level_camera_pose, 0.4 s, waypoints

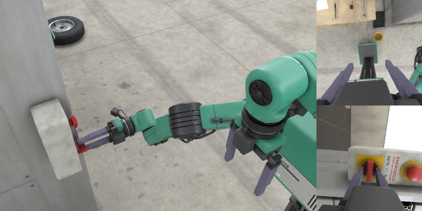R -238 783 616, -87 -1 -50, 0 -100 1, 30. L 174 524 347, 0 100 0, -49 0 87, 80. Camera 1902, 0 70 71, 100 -1 0
R440696404413499450500400501030 L544631337500600500451500587080

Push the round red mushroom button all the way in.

R441696405413499450500400501030
